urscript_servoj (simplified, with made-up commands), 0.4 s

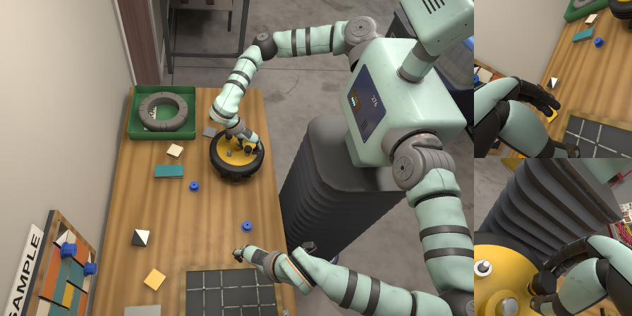R joints 66 31 -74 82 142 -103 -69, 363 -48 1008, 0 0 -100, -94 34 0, 32, tips 12 17 104, 20 62 106, 6 62 105. L joints 9 90 -18 113 106 -53 3, 399 376 1103, 0 0 -100, -83 56 1, 47, tips 13 -9 105, 20 -69 106, 6 -69 105. Torso joints 408. Base. Camera 522 587 1898, -11 -55 -83, -99 6 9
right: servoj([1.1579, 0.5333, -1.2991, 1.4261, 2.4815, -1.8010, -1.2015])
right: rq_move(154)
right: set_thumb([0.012, 0.017, 0.104])
right: set_index([0.020, 0.062, 0.106])
right: set_middle([0.006, 0.062, 0.105])
left: servoj([0.1635, 1.5632, -0.3076, 1.9795, 1.8566, -0.9244, 0.0572])
left: rq_move(107)
left: set_thumb([0.013, -0.009, 0.105])
left: set_index([0.020, -0.069, 0.106])
left: set_middle([0.006, -0.069, 0.105])
set_torso([0.408])
set_base([0.000, 0.000, 0.0000])

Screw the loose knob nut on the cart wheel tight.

right: servoj([1.2872, 0.3358, -1.4301, 1.3202, 2.6168, -2.3143, -1.5728])
right: rq_move(186)
right: set_thumb([0.012, 0.022, 0.104])
right: set_index([0.020, 0.056, 0.106])
right: set_middle([0.006, 0.057, 0.105])
left: servoj([0.1633, 1.5642, -0.3073, 1.9823, 1.8552, -0.9234, 0.0599])
left: rq_move(106)
left: set_thumb([0.013, -0.010, 0.105])
left: set_index([0.020, -0.068, 0.106])
left: set_middle([0.005, -0.068, 0.105])
set_base([0.000, 0.000, 0.0002])
